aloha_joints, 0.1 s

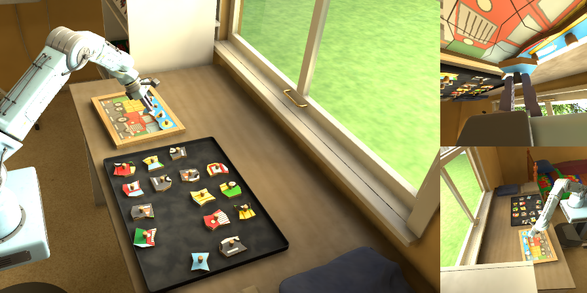R joints -35 55 13 75 -71 65 -89, 607 368 848, 44 -29 -85, 54 84 0, 13. Torso joints 469. Base. Camera 254 -912 1689, 37 70 -61, 91 -41 7
[-0.620, 0.956, 0.227, 1.313, -1.239, 1.135, -1.556, 0.18, 0.469, 0.000, 0.000, 0.000]

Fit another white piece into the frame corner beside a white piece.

[-0.629, 0.999, 0.282, 1.229, -1.271, 1.035, -1.753, 0.13, 0.469, 0.000, 0.000, 0.000]
